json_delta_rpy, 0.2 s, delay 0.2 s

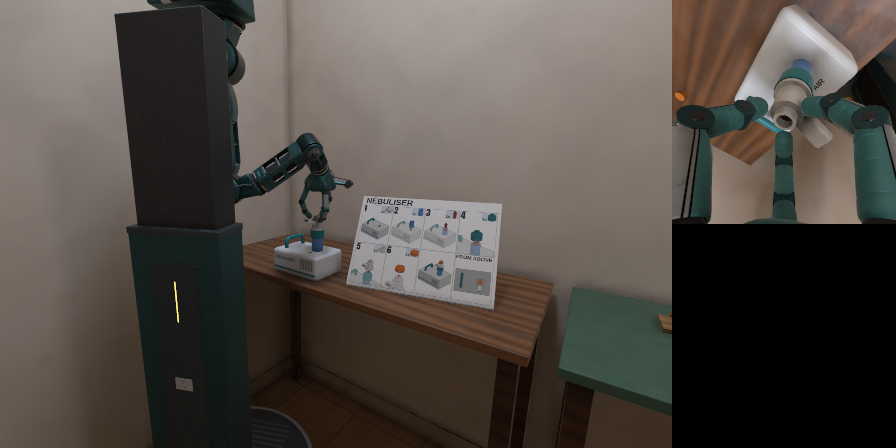R 249 -218 204, 19 15 -97, -92 37 -13, 35, tips 0 -26 151, 23 13 151, -21 12 151. Base. Camera -798 -508 392, 96 21 -20, 21 -98 1

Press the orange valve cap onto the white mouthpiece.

{"arm": {"position": {"x": 35.1, "y": 15.5, "z": 5.5}, "rotation": {"roll": -9.4, "pitch": -4.7, "yaw": 6.1}, "grip": 0.35, "middle": {"middle_x": 0.0, "middle_y": 0.2, "middle_z": 1.0}}}
